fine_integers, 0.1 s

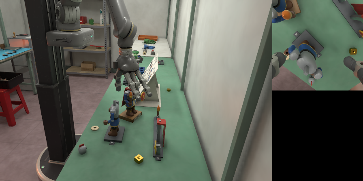R 487 -347 1041, 6 -5 -100, 74 -67 8, 107, tips 0 -71 176, 30 124 157, 0 59 178, -30 121 160. Camera 639 -1185 1425, -12 91 -41, 99 14 3
48688,-34655,104124,28070,12443,472,10680,0,-7109,17629,3034,12444,15701,0,5902,17787,-3034,12095,16035

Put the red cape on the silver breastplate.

50748,-35243,103913,29468,8257,395,8970,0,-6309,17529,3034,12451,15693,0,4702,17787,-3034,12480,15677
